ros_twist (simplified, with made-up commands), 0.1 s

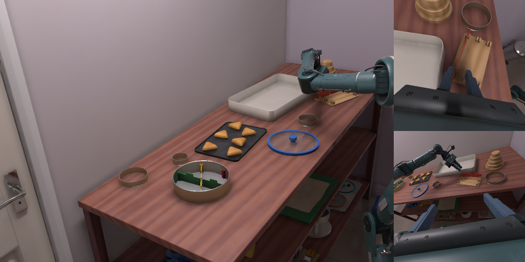R 445 -132 269, 32 83 -45, 91 -40 -9, 110. L 641 297 101, 40 -43 -81, -74 -67 -1, 28. Base. Camera -1384 842 864, 90 5 -44, 2 -100 -7

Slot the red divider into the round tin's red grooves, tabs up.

right_twist: {linear: {x: 0.000, y: 0.000, z: 0.000}, angular: {x: 0.00, y: 0.00, z: 0.00}}
right_gripper: {position: 0.110}
left_twist: {linear: {x: 0.058, y: -0.057, z: 0.001}, angular: {x: -0.02, y: 0.01, z: -0.45}}
left_gripper: {position: 0.028}
cmd_vel: {linear: {x: 0.000, y: 0.000}, angular: {z: 0.00}}
